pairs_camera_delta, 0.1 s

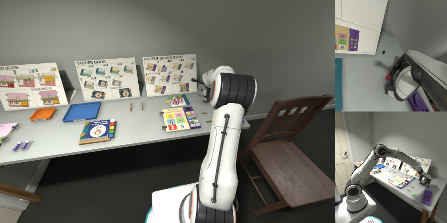R 307 -98 999, 0 71 70, 54 -59 60, 3, tips 24 48 154, 25 83 157, 9 62 96, -14 58 86, -30 57 77. Base. Camera 639, 0 -71 -70

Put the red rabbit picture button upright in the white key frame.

position x=+0 y=-3 z=-3 grip=-3 thumb thumb_x=+1 thumb_y=+7 thumb_z=-3 index index_x=+1 index_y=-7 index_z=-3 middle middle_x=+0 middle_y=+1 middle_z=-4 ring ring_x=+0 ring_y=+1 ring_z=-3 little little_x=+0 little_y=+1 little_z=-3 | base forward=+0 left=+0 turn_left=+0.0
